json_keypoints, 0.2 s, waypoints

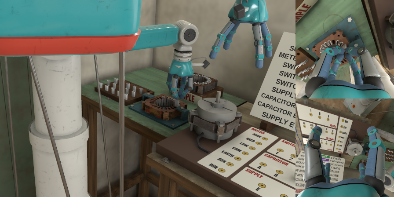R 419 -6 322, 0 0 -100, 0 100 0, 126, tips 0 -73 123, 72 0 123, 0 72 123, -72 0 123. L 410 319 83, 0 1 -100, 69 -73 -1, 11, tips 0 13 123, 10 0 122, 0 -12 123, -12 0 122. Base. Camera -24 -689 534, 28 87 -40, 96 -28 6
{"right": {"points": [419.3, -6.1, 442.1, 418.8, -79.1, 322.1, 419.2, 67.0, 322.1], "thumb": [0.0, -72.6, 123.2], "index": [72.4, 0.0, 123.3], "middle": [0.0, 72.4, 123.3], "ring": [-72.4, 0.0, 123.3]}, "left": {"points": [410.4, 317.9, 202.6, 421.2, 307.5, 82.5, 399.7, 330.3, 82.7], "thumb": [0.0, 12.8, 122.8], "index": [9.7, 0.0, 122.0], "middle": [0.0, -12.0, 122.7], "ring": [-12.3, 0.0, 122.4]}, "base": [0.0, 0.0, 0.000]}

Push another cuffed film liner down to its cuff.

{"right": {"points": [419.1, -6.0, 441.7, 418.9, -79.0, 321.7, 419.1, 67.1, 321.7]}, "left": {"points": [410.3, 318.0, 202.5, 412.1, 309.0, 82.4, 408.6, 329.0, 82.6], "thumb": [0.0, 5.4, 123.3], "index": [11.5, 0.0, 123.2], "middle": [0.0, -5.9, 123.1], "ring": [-7.1, 0.0, 122.9]}, "base": [0.1, 0.0, 0.000]}
